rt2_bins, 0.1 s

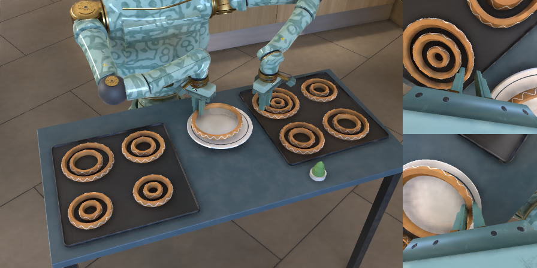R 361 63 69, 0 0 -100, -77 -63 0, 13. L 386 309 50, 0 1 -100, 51 -86 -1, 24. Base. Camera 1516 -326 1084, -69 24 -68, 32 95 0

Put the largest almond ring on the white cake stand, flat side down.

0 127 130 126 129 128 128 237 128 128 128 128 128 128 200 128 128 128
